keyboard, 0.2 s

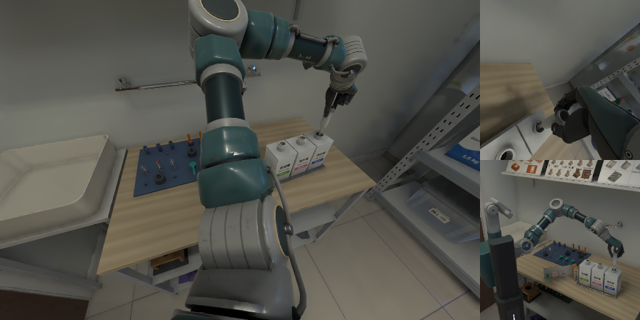R 326 293 544, 5 100 3, 64 -5 77, 20, tips 14 28 124, 23 62 125, 6 64 125, -10 43 56, -22 42 51. Base. Head -84 45. Camera 567, 0 71 70, 100 0 0

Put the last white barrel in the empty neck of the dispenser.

> f31 w1 x15
